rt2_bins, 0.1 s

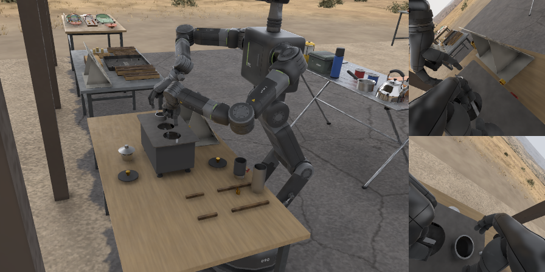R 474 -119 258, -2 -3 -100, 99 -17 -1, 72, tips 15 3 125, 24 90 125, 7 91 126, -10 40 66, -21 39 60. L 442 16 219, -1 -4 -100, 11 99 -4, 24, tips 17 -20 107, 16 -73 108, 6 -43 75, -10 -40 66, -22 -39 60. Base. Camera 769 1405 883, -29 -84 -45, -95 30 4

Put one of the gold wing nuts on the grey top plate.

0 128 128 128 128 128 128 64 128 128 128 128 128 128 128 128 128 128 128 128 128 128 128 128 128 128 128 128 128 192 128 128 128 128 128 128 128 128 128 128 128 128 128 128 128 122 106 139
